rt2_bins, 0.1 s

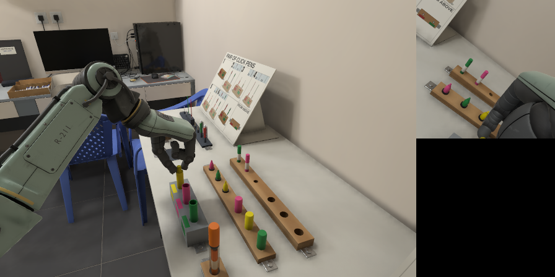R 321 500 110, 7 3 -100, 92 39 8, 2, tips 19 40 148, 22 69 150, 8 54 76, -13 52 67. Camera 435 -18 450, -7 89 -45, 100 7 -2

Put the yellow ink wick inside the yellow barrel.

0 128 128 128 128 128 128 244 128 126 128 127 130 128 128 128 128 128 128 128
